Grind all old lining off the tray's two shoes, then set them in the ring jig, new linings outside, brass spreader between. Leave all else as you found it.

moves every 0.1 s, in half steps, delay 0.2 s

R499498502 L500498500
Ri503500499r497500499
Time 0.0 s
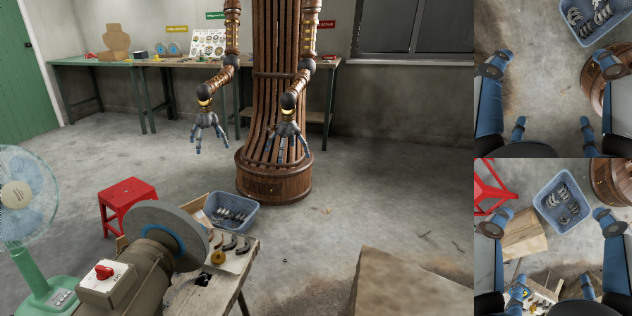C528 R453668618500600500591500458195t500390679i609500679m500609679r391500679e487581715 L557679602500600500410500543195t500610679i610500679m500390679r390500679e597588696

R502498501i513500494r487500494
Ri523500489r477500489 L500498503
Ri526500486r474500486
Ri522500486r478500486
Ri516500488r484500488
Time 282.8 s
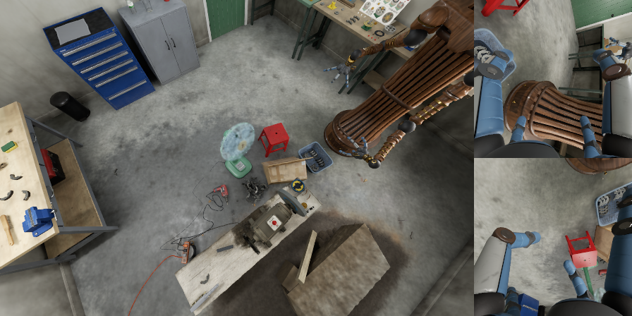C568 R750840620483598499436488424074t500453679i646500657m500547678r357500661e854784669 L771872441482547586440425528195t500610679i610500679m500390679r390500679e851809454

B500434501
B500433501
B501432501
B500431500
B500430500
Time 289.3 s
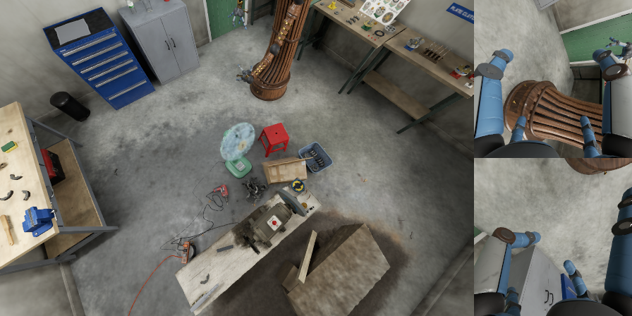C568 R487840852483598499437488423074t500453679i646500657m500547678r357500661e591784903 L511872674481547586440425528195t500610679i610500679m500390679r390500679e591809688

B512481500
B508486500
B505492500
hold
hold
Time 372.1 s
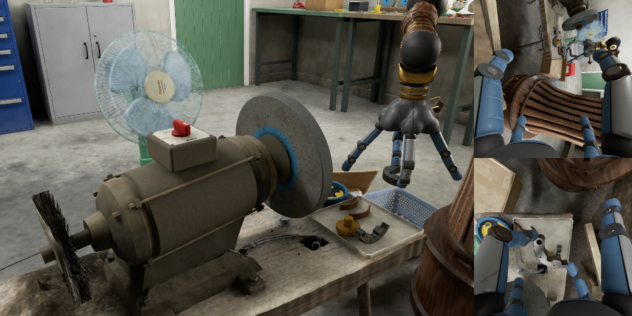C523 R596599464500600500477500403087t500447678i627500672m500554678r379500675e637508557 L696566361439547564434425492195t500610679i610500679m500390679r390500679e769523415

R520540512498506500500
R532582518498510500500
R498588492500510500500
R456572461500508500500
R456564463
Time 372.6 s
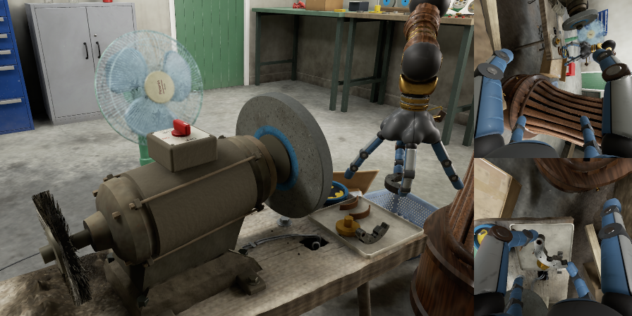C523 R599611466500600500473500404087t500447679i627500672m500554678r379500675e640510554 L696566361439547564434425492195t500610679i610500679m500390679r390500679e769523415

R478562484
R492552496
R498540500e494506486
R502530502
R502524502
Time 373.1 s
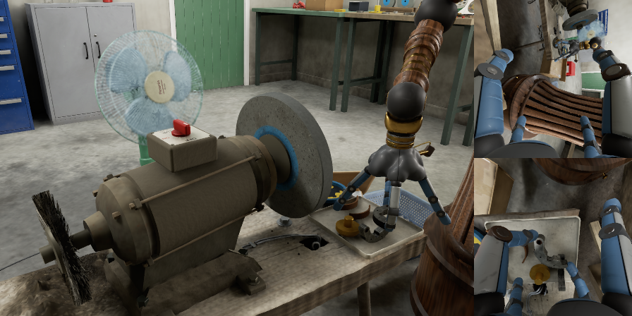C523 R592627460501600500470500405087t500447678i627500672m500554678r379500675e638516543 L696566361439547564434425492195t500610679i610500679m500390679r390500679e769523415

R500516500
hold
Rm498462486
hold
R500498500500500500500
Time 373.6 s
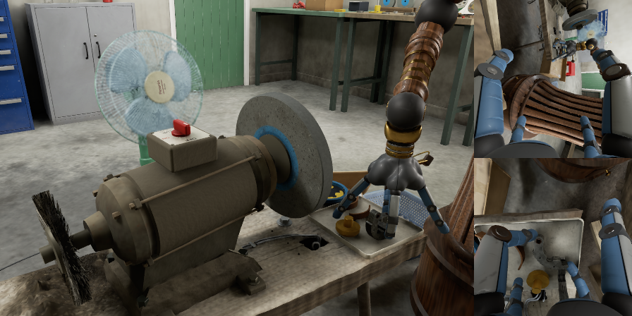C523 R592631460500600499470499405087t500445679i627500672m502552677r379500675e638516542 L696566361439547564434425492195t500610679i610500679m500390679r390500679e769523415

L500498502
hold
hold
hold
R500498500500500500500
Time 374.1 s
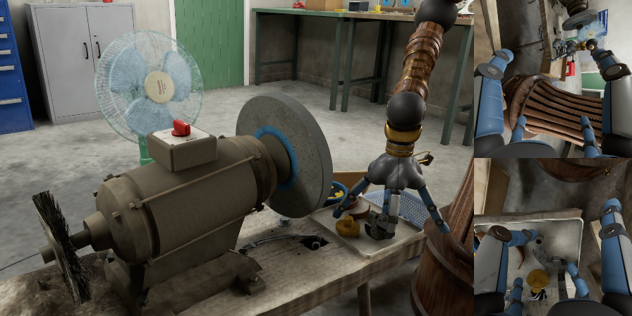C523 R592631459499600498470498405087t500446679i627500672m501553677r379500675e638516543 L696566361439547564434425492195t500610679i610500679m500390679r390500679e769523415

hold
hold
hold
R500498500
hold
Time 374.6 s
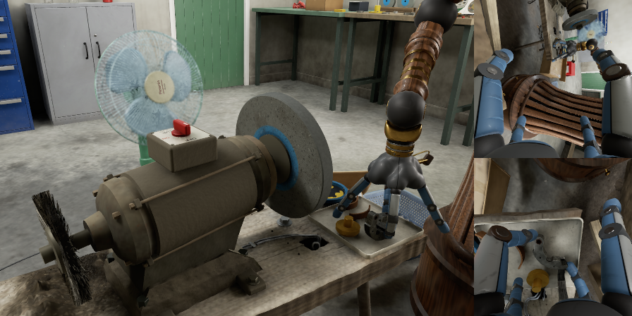C523 R592630459499600498470498405087t500446679i627500672m501553677r379500675e638516543 L696566361439547564434425492195t500610679i610500679m500390679r390500679e769523415

hold
Rt500531488m499461485
Rt500527491i502500499m499466489
Rt500511497i501500499m500485497
Rt500499500i501500500m500499500
Rt500499500i499500500m500501500
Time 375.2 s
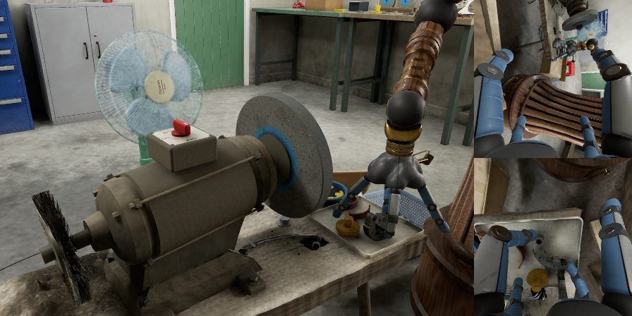C523 R592630459499600498470498405088t500446678i627500672m500554678r379500675e638516543 L696566361439547564434425492195t500610679i610500679m500390679r390500679e769523415

Rt500498500m500501500
Rt500499500m500502500
R502500502t500496500i504500498m500504500r498500499
Rt500494500i512500493m500506500r487500492
Ri518500487m500506500r482500488
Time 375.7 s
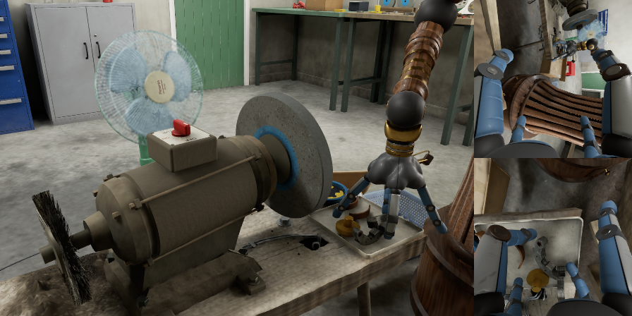C523 R592630459500600498470498405093t500443679i621500676m500555678r379500675e638516543 L696566361439547564434425492195t500610679i610500679m500390679r390500679e769523415

Ri513500491r483500488
Ri514500489m500503501r489500492
Ri510500492r492500493
Rr494500495
R500504502i505500496
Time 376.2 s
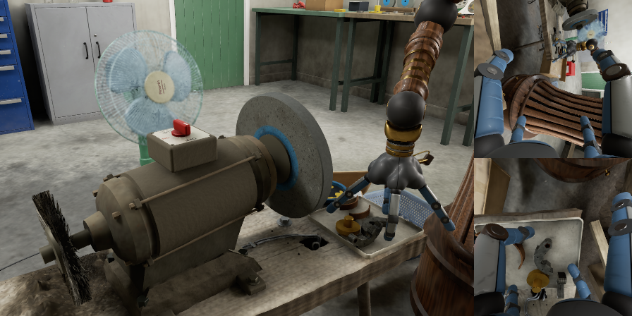C523 R592631459500600498470498405105t500438679i641500662m500562679r359500662e638516543 L696566361439547564434425492195t500610679i610500679m500390679r390500679e769523415

R500508502502500500500
R500492502
R500468502
R500442502
R500424502
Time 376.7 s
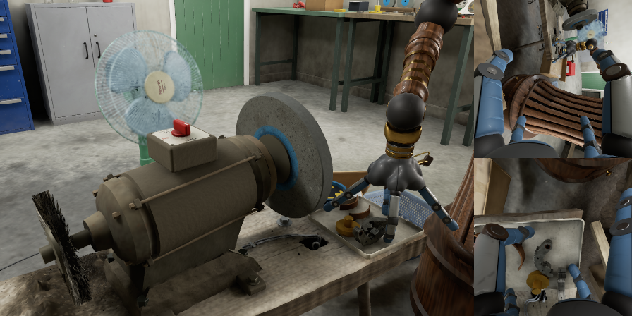C523 R592630460500600499470499405106t500437679i645500659m500563679r354500658e638516544 L696566361439547564434425492195t500610679i610500679m500390679r390500679e769523415

R500442502
hold
R500498500
hold
R500498500i502500498
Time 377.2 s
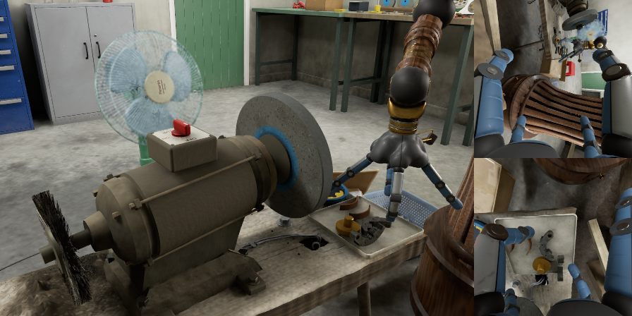C523 R592617460500600499470499405106t500437679i645500659m500563679r354500658e639514547 L696566361439547564434425492195t500610679i610500679m500390679r390500679e769523415

hold
hold
R498500500
hold
hold
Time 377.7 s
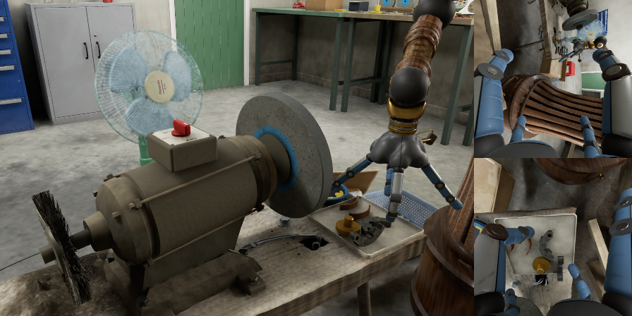C523 R592617460500600499470499405106t500437679i644500659m500563679r354500658e639514547 L696566361439547564434425492195t500610679i610500679m500390679r390500679e769523415

hold
hold
hold
hold
hold
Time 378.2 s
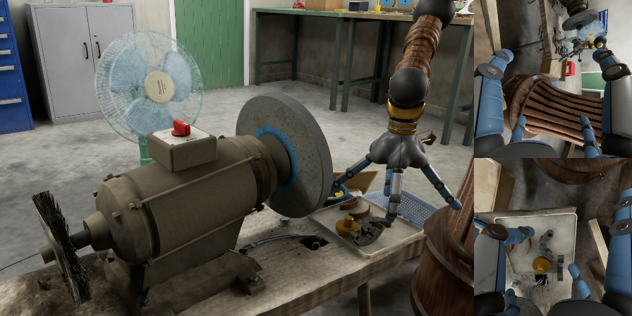C523 R591618460500600499470499405106t500437679i644500659m500563679r354500658e639514547 L696566361439547564434425492195t500610679i610500679m500390679r390500679e769523415

hold
hold
hold
hold
hold
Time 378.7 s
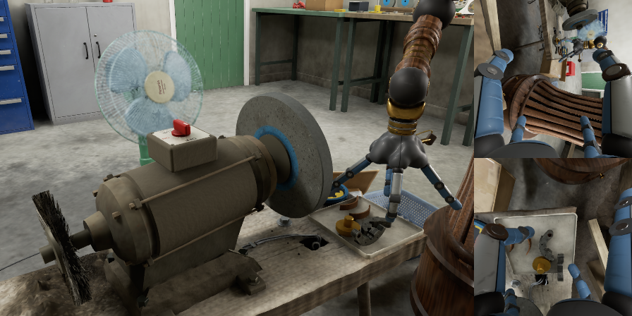C523 R591618460500600499470499405106t500437679i644500659m500563679r354500658e639514547 L696566361439547564434425492195t500610679i610500679m500390679r390500679e769523415

hold
hold
hold
hold
hold
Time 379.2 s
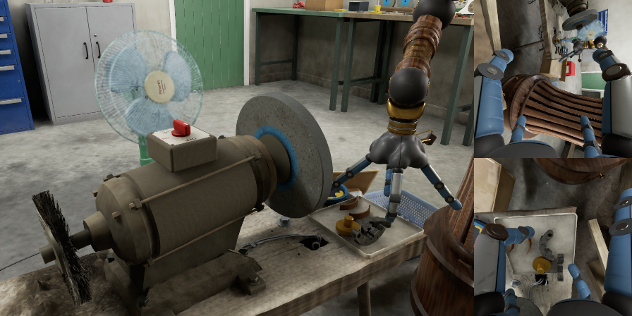C523 R591618460500600499470499405106t500437679i644500659m500563679r354500658e639514547 L696566361439547564434425492195t500610679i610500679m500390679r390500679e769523415

hold
hold
hold
hold
hold
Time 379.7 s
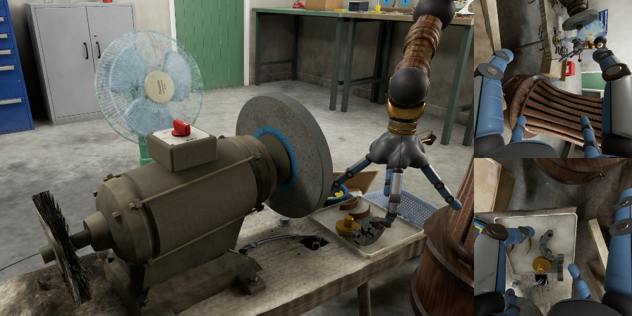C523 R591618460500600499470499405106t500437679i644500659m500563679r354500658e639514547 L696566361439547564434425492195t500610679i610500679m500390679r390500679e769523415

R504442504t500501500i502500498m500498500
R508386506t500507500m500492500e496480534
R510364508502500498500t500512500m500488500e494480534
R510366508502500498500t500512500m500488500e496484524
R510366506t500512500m500487500e498488518
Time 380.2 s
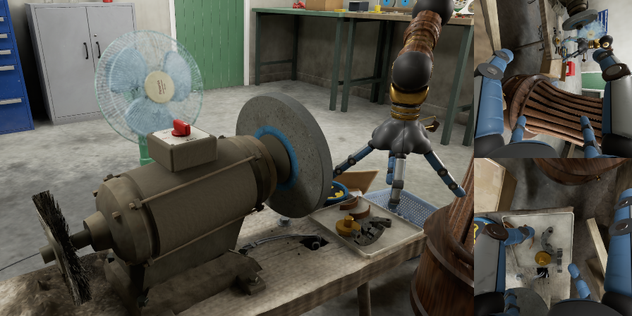C523 R592602461499600499470499405098t500441679i643500660m500559679r354500658e638510553 L696566361439547564434425492195t500610679i610500679m500390679r390500679e769523415

R508366506t500512500m500487500e496494510
R510366508t500512500m500487500e494500502
R506366508t500512500m500487500e492504490
R490370508500504500500t500512500m500487500e462498490
R470378508500510500500t500512500m500487499e418482501
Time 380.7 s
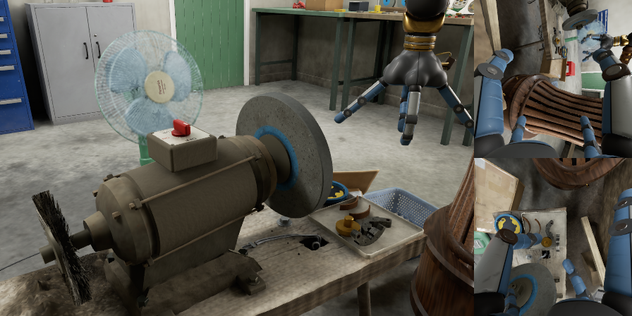C523 R594566462500600499470499405060t500461679i643500660m500540679r354500658e638508556 L696566361439547564434425492195t500610679i610500679m500390679r390500679e769523415

R434404507498518502500t500512500m500487499e388464509
R398434503496524504500t500503499m500494498e376446515
R376458501494528506500t500511495i500501500m500483492r503500502e374426525
R370472500494530508500t500504500i503500497m500497500r500500499e384414527
R368476500492530508500t500507498i502500498m500492497r500501500e418442509
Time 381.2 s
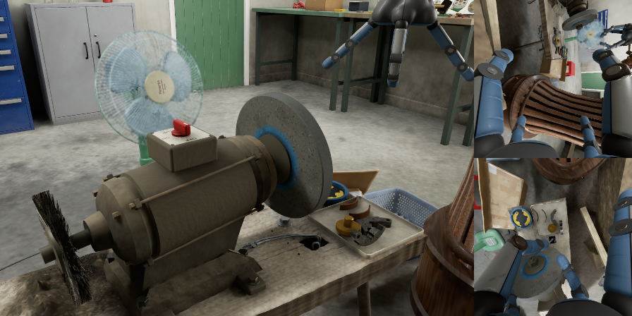C523 R577540464497600498456497410029t500475678i643500660m500524678r354500658e610497560 L696566361439547564434425492195t500610679i610500679m500390679r390500679e769523415

R368478500490530508500t500512493i499500501m500483490r505500504e452478487
R370480494490530506500t500498501i503500497m500503502r499500499e460496470
R370484488492532506500t500504499i502500498m500495498r502500502e454496461
R370490478492534506500t500491506i505500496m500513508r496500496
R372496465492534504500t500501500i503500497m500499500r499500500
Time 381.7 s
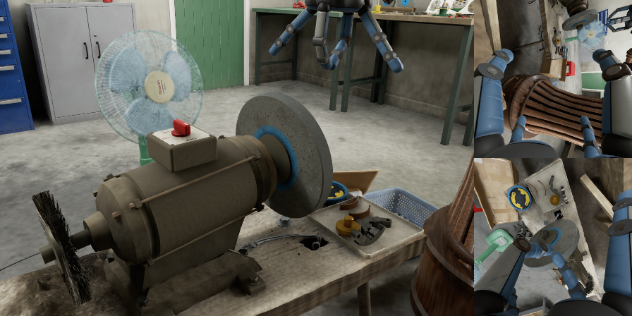C523 R538535462492599493431489429010t500484676i642500661m500513674r357500660e593489556 L696566361439547564434425492195t500610679i610500679m500390679r390500679e769523415

R375502453494534502500t500495503i505500496m500508505r498500498
R379506445496534502500e433492415
R385510435496536500500e435490405
R391516427496536498500m500502501e433480401
R393518423498536498500e431468397
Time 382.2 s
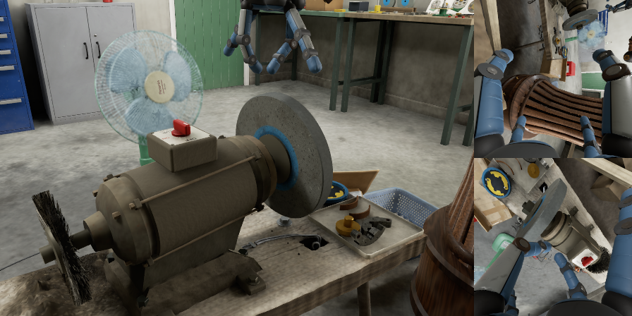C523 R504536449491599492411488455020t500480679i646500658m500520679r355500658e575486535 L696566361439547564434425492195t500610679i610500679m500390679r390500679e769523415

R395518423500534500500
R403516427498532500500
R411514431498530500500
R437508451498522502500
R474500478
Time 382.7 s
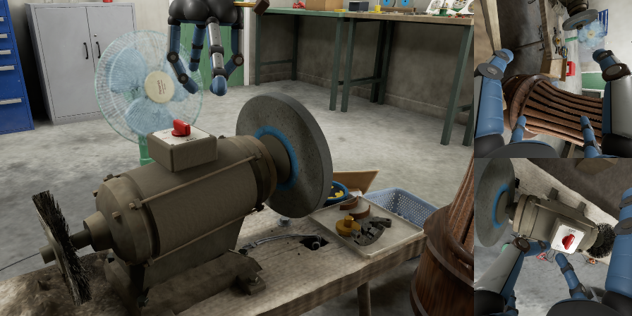C523 R479541431493600493402492482021t500480679i646500657m500520679r354500658e557474506 L696566361439547564434425492195t500610679i610500679m500390679r390500679e769523415

R496498498500502504500
hold
hold
R502508500
R502524500498502502500
